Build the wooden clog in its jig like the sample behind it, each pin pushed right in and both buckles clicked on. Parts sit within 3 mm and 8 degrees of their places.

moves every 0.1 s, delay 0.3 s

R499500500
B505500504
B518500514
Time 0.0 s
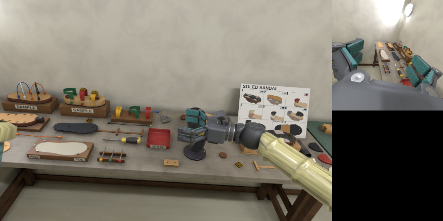C532 R524609400404507527528504596112e633602276

B533501526
B544501535
R497501503 B549502538
B549502539
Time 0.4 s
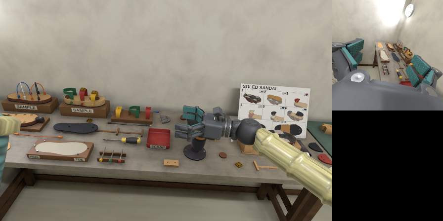C532 R519608410403507524524504597112e632602292

B542501532
B528501521
B513500511
R500497495
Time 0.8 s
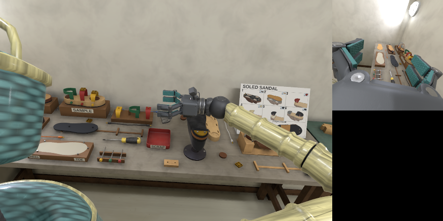C532 R501609439401507512513504599112e628602333

hold
hold
hold
hold
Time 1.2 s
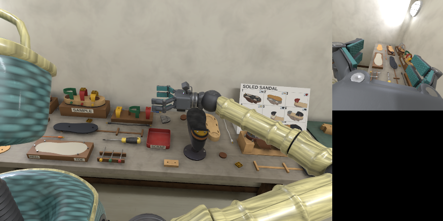C532 R498608442401507510511504599112e626602339

hold
R492504502501495498500
R485508505502489495500
R475513510503483492500
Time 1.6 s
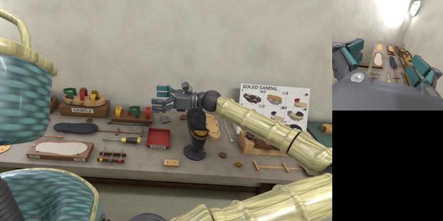C532 R498609442401507510511504599112e626602339

R468517511504478489500
R464519512505476488500
R465519512505476488500e455471564
R466519512505475488500e452480564
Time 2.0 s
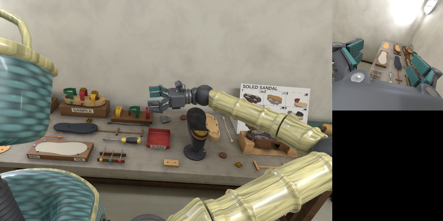C532 R489614446403518487486499599112e616588358

R466520513504475488500e446481562
R464520513505474488500e439481560
R464520513506474488500
R464520513507474489500
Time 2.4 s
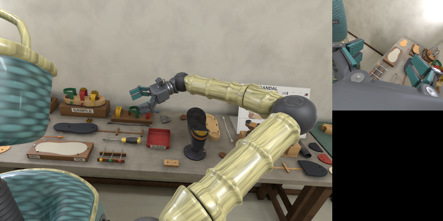C532 R474623451419536454449497586112e593577385

R463521514508473490500
R462521515511472492500
R461522516513472494500e432502536
R462522515514472496500e435505530
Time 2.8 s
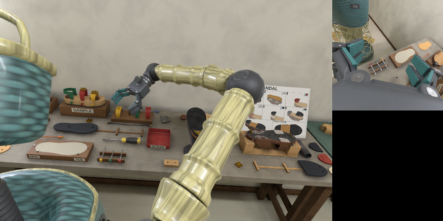C532 R458632456451553431419500558112e562571407

R463522516515472498500e437505524
R463521516515472499500e438504519
R462521516515472499500e439504515
R462521517515472499500e442503510
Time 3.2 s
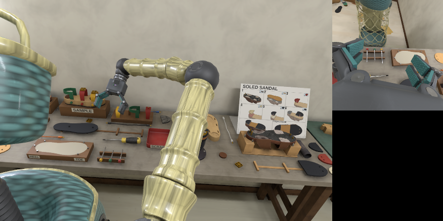C532 R441642463485569429402497517112e531573420

R462522517515472499500e445504507
R462522518515471501496e450506505
R462521518515471504500e458506503
R462521518513471508493
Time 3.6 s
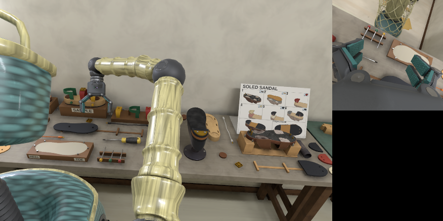C532 R421653470516584448405498468112e505576425

R462521518511471510500
R462521519510472512496
R461521518509472513500e484515503
R462521518509472513495e486517504
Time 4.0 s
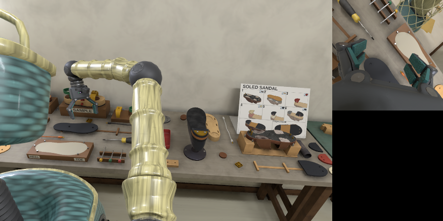C532 R406662477523592469425497434103e487581425

R462521519510471513500e488516503
R463520518510472513500e491517504
R467517516508476511500
R473514513507480510500
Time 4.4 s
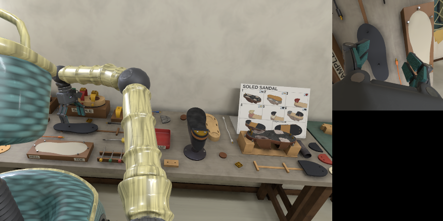C532 R386673484513599490467495406094e478588427

R481510510505485508500
R489505507504491505500
R496501504502496503500
R499500501
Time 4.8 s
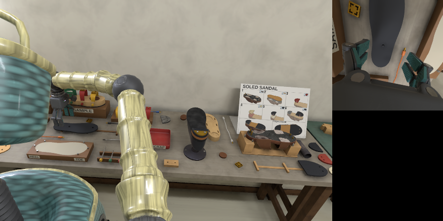C532 R374679489502600499494500400094e474595428

hold
hold
hold
hold
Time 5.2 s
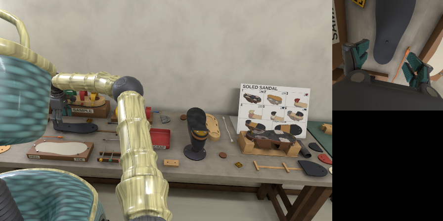C532 R374679489500600500496500400094e474596428

hold
R502507503500501500492
R504515505
R503520505e499513503
R502519503e499515504
R501516501
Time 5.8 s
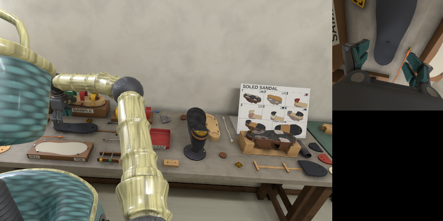C532 R374682490500600500495500400085e474597428

R501514500
R500508500
hold
hold
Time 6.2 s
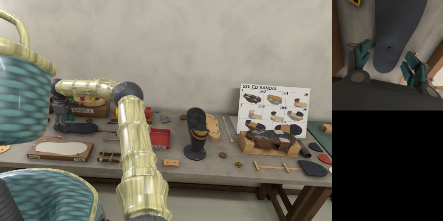C532 R375690491500600500495500400086e474602429

R500499500500500499460
R500500500500500499460
R499500500500500500460
R500500500500500500460
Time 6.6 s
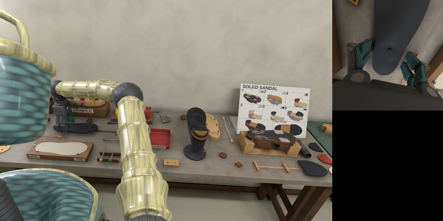C532 R375690491501600500495500400084e474603429

R500500500500500500490
R500500500500500500490
R500500500500500500490
hold
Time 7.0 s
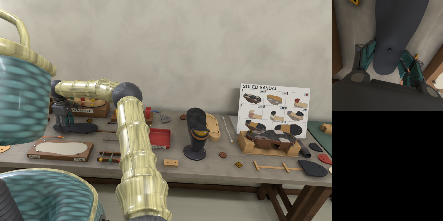C532 R375690491501600500495500400068e473602429

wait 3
R500491498
R500482493
R499476479
R498477463e518473496
R498482454500500500500e520475497
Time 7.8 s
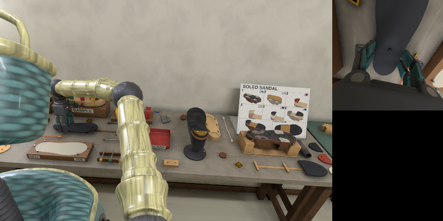C532 R375686490501600501495501400068e474599429

R499490449e518477496
R499498451499499500500e513481496
R498501457e507487497
R499502468e505492498
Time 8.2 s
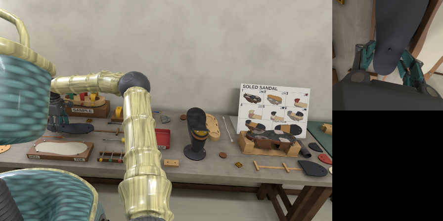C532 R375679469500600502495502400068e482588427

R500502479
R500501490
hold
hold
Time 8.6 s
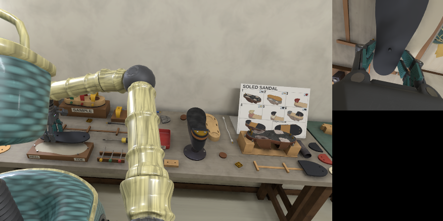C532 R375680457500600501496501400068e485583426

hold
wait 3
R500500493
R499501486
R499501482500501499500
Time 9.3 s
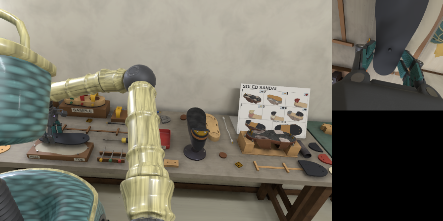C532 R375680456500600501496501400068e485583426

R499502480e500497499
R500503483e501499500
R500505487499501500500
R500506492
